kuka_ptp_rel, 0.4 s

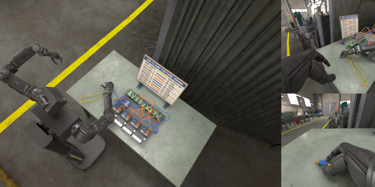R joints 41 3 -66 56 14 -24 90, 598 110 0, 9 69 -72, 99 -13 0, 2, tips 13 27 104, 14 48 105, 6 36 59, -8 33 53, -17 34 47. L joints 90 106 -86 104 133 -66 -12, 373 420 316, -15 -56 -82, -97 25 0, 14, tips 13 -20 104, 13 -58 105, 5 -37 62, -8 -34 55, -18 -33 50. Torso joints 846. Base. Camera 36 -566 1652, 38 19 -90, 62 -78 10

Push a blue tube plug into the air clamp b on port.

R: PTP_REL {A1 0.06, A2 0.34, A3 0.10, A4 1.05, A5 0.11, A6 -0.79, A7 -0.02}
R: GRIP(0.0)
R: SET_middle({middle_x 0.0, middle_y 0.1, middle_z -3.0})
R: SET_ring({ring_x 0.1, ring_y 0.0, ring_z -2.8})
R: SET_little({little_x -0.3, little_y 0.3, little_z -2.3})
L: GRIP(14.2)
